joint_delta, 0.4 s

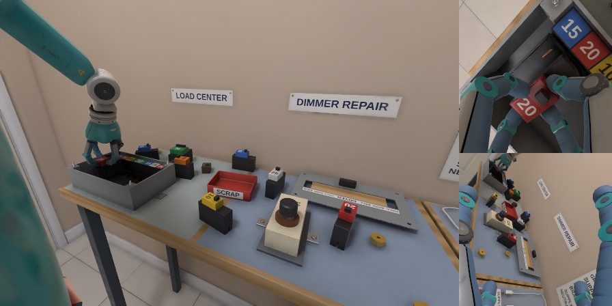R joints 19 54 -3 106 136 -70 25, 400 -239 1166, 3 100 -7, 100 -3 5, 126, tips 0 -73 123, 72 0 123, 0 72 123, -72 0 123. L joints 78 109 -125 97 -95 49 28, 221 704 921, -12 28 -95, 93 38 0, 33, tips 0 22 122, 16 0 119, 0 -24 122, -17 0 119. Torso joints 520. Base. Head 48 22. Camera 136 66 1152, 62 69 -37, 74 -67 0

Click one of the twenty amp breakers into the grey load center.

R505500497501498503504500 L494490496491511490494485t500470480i468500476m500540470r533500474 T499 B500500500
